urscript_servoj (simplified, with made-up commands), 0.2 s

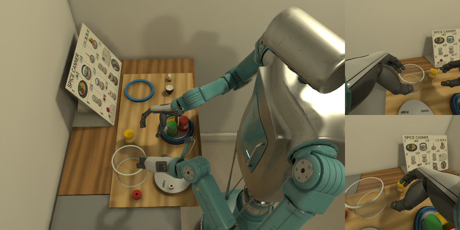R joints 12 26 -35 120 -7 -72 97, 474 -140 149, 40 48 -78, 77 -64 1, 60, tips 15 9 124, 24 84 126, 7 84 125. L joints 30 29 -49 121 12 -66 85, 456 28 206, 17 -61 -77, -98 -17 -8, 52, tips 15 -13 125, 21 -80 125, 4 -81 125. Torso joints 438. Base. Camera 385 593 1180, 0 -62 -79, -100 1 -1
right: servoj([0.2122, 0.4508, -0.6039, 2.0896, -0.1228, -1.2502, 1.6916])
right: rq_move(96)
right: set_thumb([0.015, 0.009, 0.124])
right: set_index([0.024, 0.084, 0.126])
right: set_middle([0.007, 0.084, 0.125])
left: servoj([0.5179, 0.5024, -0.8557, 2.1193, 0.2176, -1.1484, 1.4758])
left: rq_move(117)
left: set_thumb([0.015, -0.013, 0.125])
left: set_index([0.021, -0.080, 0.125])
left: set_middle([0.004, -0.081, 0.125])
set_torso([0.438])
set_base([0.000, 0.000, 0.0000])

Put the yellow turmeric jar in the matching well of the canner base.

right: servoj([0.3204, 0.5589, -0.6013, 1.9069, 0.1327, -1.0295, 1.5269])
right: set_thumb([0.016, 0.009, 0.124])
left: servoj([0.3370, 0.5547, -0.7468, 2.2058, 0.0680, -1.0781, 1.6725])
left: set_index([0.021, -0.081, 0.125])
set_torso([0.437])
